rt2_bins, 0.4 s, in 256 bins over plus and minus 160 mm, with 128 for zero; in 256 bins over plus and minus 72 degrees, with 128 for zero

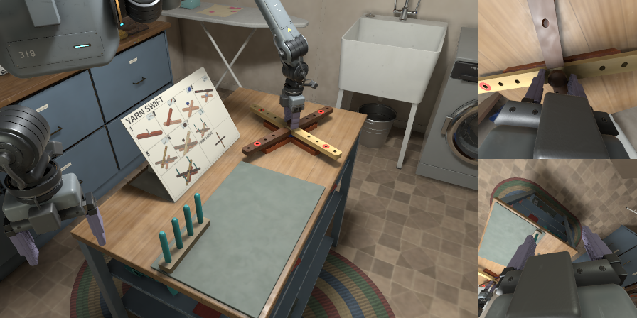R 660 -10 330, 0 0 -100, 0 -100 0, 94. L 99 700 75, 0 0 -100, -100 6 0, 47. Base. Camera 1119 132 789, -75 26 -61, 35 94 -3

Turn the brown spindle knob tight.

0 128 128 128 128 128 128 0 128 128 128 129 128 218 127 128 128 128
